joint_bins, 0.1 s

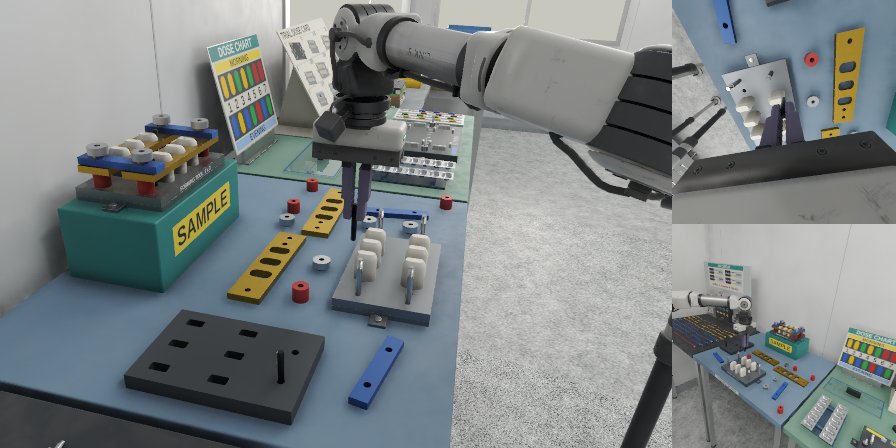R joints -63 109 81 114 69 91 -138, 668 22 130, 0 1 -100, 100 -8 0, 7. Torso joints 596. Base. Camera 596 683 429, 13 -89 -44, -99 -16 4

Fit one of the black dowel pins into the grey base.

137 131 128 130 125 126 117 0 128 128 128 128
